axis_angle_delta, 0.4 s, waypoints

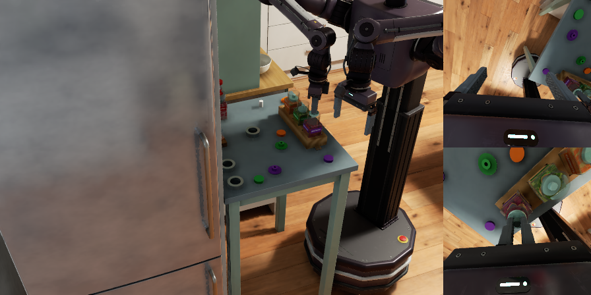R 317 -90 1021, 0 0 -100, -81 -59 0, 12. L 488 217 1195, 0 0 -100, 0 -100 0, 110. Base. Camera 1537 994 2058, -47 -65 -60, -80 60 -3

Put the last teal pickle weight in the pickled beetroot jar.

right position: 0.0 0.0 -2.4; gripper: 0.0
left position: 0.0 -0.1 0.0
base: 0.0 0.0 0.0
